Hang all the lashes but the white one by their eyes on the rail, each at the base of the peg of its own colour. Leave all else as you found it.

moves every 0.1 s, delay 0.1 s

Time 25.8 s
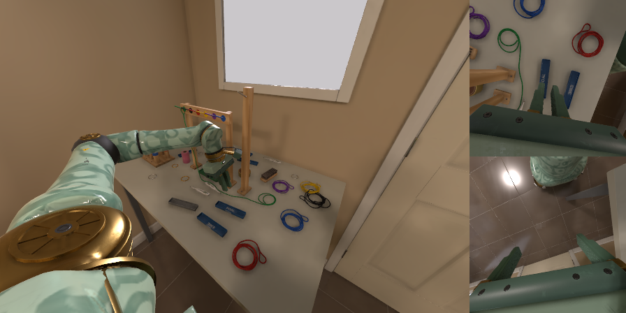C530 R588602251500600500432500573110e617547185 L495599359521597490437506423014e417543337 E548530

L536528459506529509500
L534529459506528509500
L531529462507526507500
L528528466507524505500
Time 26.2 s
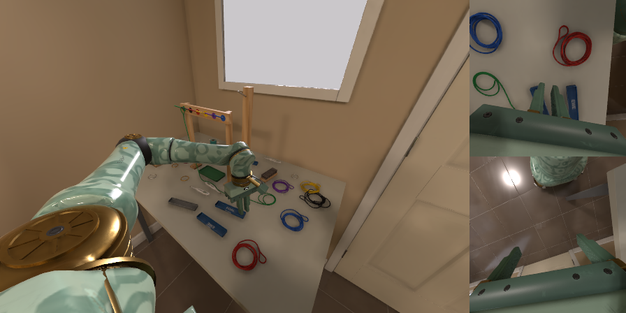C530 R588602251500600500432500573110e617547184 L510611342505600494411502455014e435547345 E548530

L522524473506520504500
L515518481504514503500
L508510490502508501500
hold
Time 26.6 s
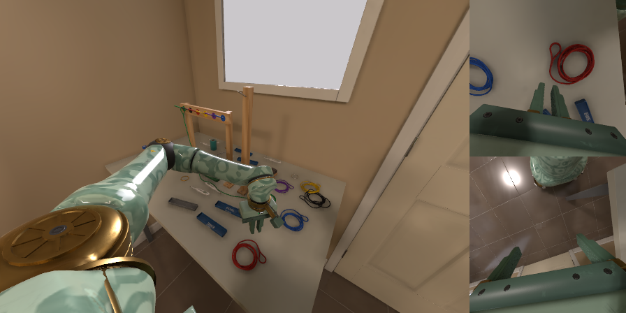C530 R588602251500600500432500573110e617547184 L517620334499600500403499476014e447551347 E548530

hold
hold
hold
L499501499502494502500
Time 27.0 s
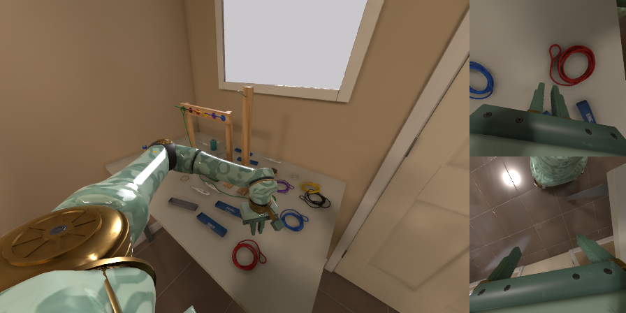C530 R588602251499600500432500573110e617547184 L517620334500600500403500476014e447551347 E548530

L499503498505488505500
L499505497507484507500
L499506497508481508500
L498506497510480509500
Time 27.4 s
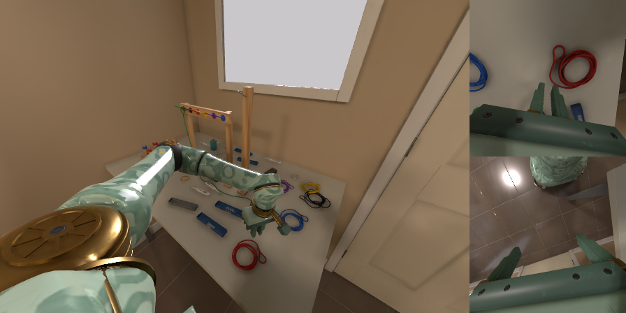C530 R588602251499600500432500573110e617547184 L517622333490599508411494455014e454552347 E548530

L499506497511480508500
L499506497512481507500
L499505497511482506500
L499504498509485505500
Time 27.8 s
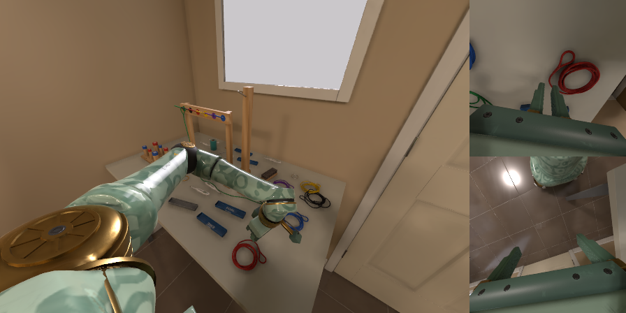C530 R588602251500600500432500573110e617547184 L516624332477596518425494434014e462553347 E548530

L499503499507489504500
L499504499504495502500
L499506499
L499508499
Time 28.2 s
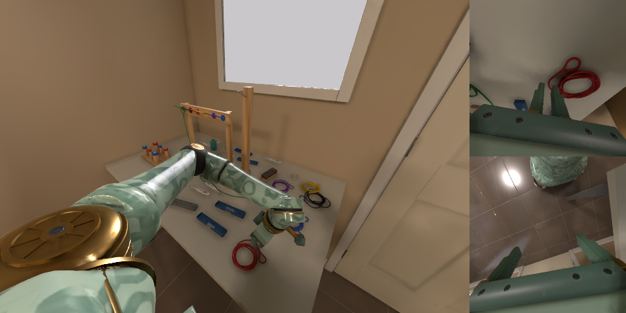C530 R588602251500600500432500573110e617547184 L516626332470593522435497424014e468554346 E548530

L500507500
L500507500e503499499
L499507500e503497500
hold
